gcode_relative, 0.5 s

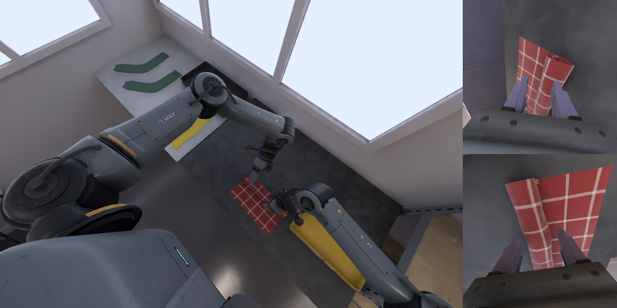R 391 -24 42, 0 17 -99, -100 -3 0, 62. L 404 98 68, -56 -19 -81, 82 2 -57, 42. Base. Camera 200 41 797, 27 28 -92, 72 -69 0

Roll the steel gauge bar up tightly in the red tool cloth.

T1 G91 G1 X0.5 Y-0.5 Z-16.2 A0.2 B-0.1 C0.0 S19.5
T2 G91 G1 X0.8 Y0.4 Z-0.1 A0.0 B0.0 C0.0 S42.0
